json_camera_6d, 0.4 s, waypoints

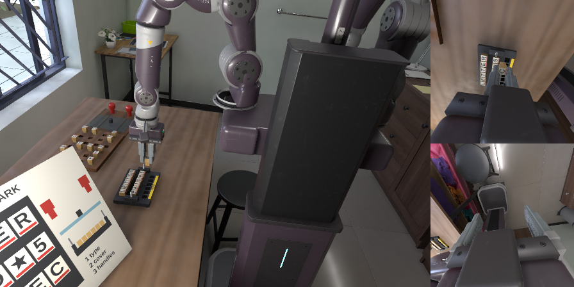R 428 -195 1081, -10 83 54, 99 12 -1, 94. L -215 45 935, -11 83 54, 99 13 0, 16. Base. Camera 661, 10 -83 -54
{"right": {"position": [0.428, -0.195, 1.081], "rotation": [0.075, -0.537, 0.840, 0.992, 0.123, -0.010], "gripper": 0.094}, "left": {"position": [-0.215, 0.045, 0.935], "rotation": [0.073, -0.538, 0.840, 0.991, 0.135, 0.001], "gripper": 0.016}, "base": [0.000, 0.000, 0.000]}

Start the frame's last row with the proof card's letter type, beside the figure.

{"right": {"position": [0.428, -0.195, 1.081], "rotation": [0.075, -0.538, 0.840, 0.992, 0.124, -0.010], "gripper": 0.094}, "left": {"position": [-0.202, 0.067, 0.941], "rotation": [0.065, -0.543, 0.837, 0.993, 0.119, 0.000], "gripper": 0.013}, "base": [0.000, 0.000, 0.000]}
